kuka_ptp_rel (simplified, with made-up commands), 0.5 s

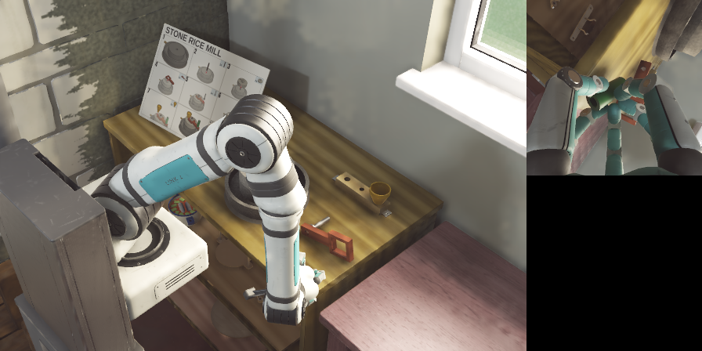R joints 65 42 135 80 56 -141, 367 -181 37, 69 45 -57, 71 -24 66, 19, tips 0 -25 144, 13 -4 139, 8 11 139, -8 12 139, -20 2 141. Torso joints 682. Base. Camera -381 -832 1199, 53 54 -66, 72 -70 0

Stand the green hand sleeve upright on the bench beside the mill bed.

PTP_REL {A1 -5.48, A2 -4.27, A3 4.75, A4 5.79, A5 -0.28, A6 -0.54}
GRIP(16.8)
SET_thumb({thumb_x 0.0, thumb_y -2.5, thumb_z 2.1})
SET_index({index_x 4.8, index_y -1.3, index_z 3.2})
SET_middle({middle_x 2.6, middle_y 2.7, middle_z 3.0})
SET_ring({ring_x -2.2, ring_y 4.5, ring_z 2.9})
SET_little({little_x -4.4, little_y -1.3, little_z 3.0})
